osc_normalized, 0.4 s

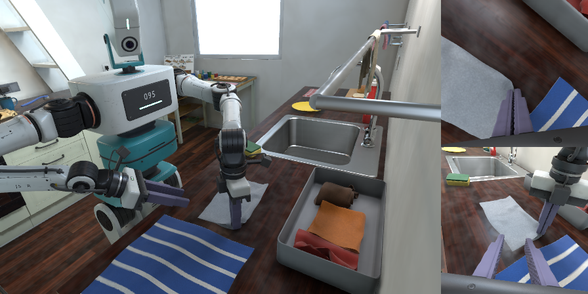R 381 -149 1001, 46 71 -53, 84 -54 0, 41. L 523 -90 924, 0 0 -100, 73 -68 0, 2. Base. Camera 823 -566 1444, -52 73 -44, 83 55 -6

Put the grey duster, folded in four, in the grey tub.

[0.000, 0.000, 0.000, 0.000, 0.000, 0.000, 0.37, -0.023, 0.019, 0.122, 0.000, 0.000, 0.000, 1.00, 0.000, 0.000, 0.000]
